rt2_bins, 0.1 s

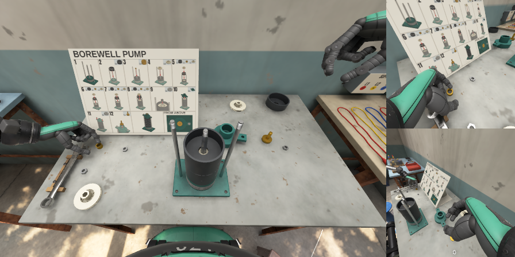R 401 -291 315, -30 45 -84, 82 57 1, 16, tips 16 31 124, 24 62 125, 6 62 125, -10 41 66, -22 39 59. L 404 353 35, -20 -51 -84, -94 35 1, 19, tips 14 -23 124, 15 -71 126, 6 -43 74, -10 -40 66, -22 -40 59. Base. Head 0 45. Camera 124 0 474, 63 0 -78, 0 -100 0

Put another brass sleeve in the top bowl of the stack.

0 128 128 128 128 128 128 213 128 128 128 128 128 128 128 128 128 128 128 128 128 128 128 129 128 127 128 128 130 205 128 128 128 128 128 128 128 128 128 128 128 128 128 128 128 128 128 128 128 128
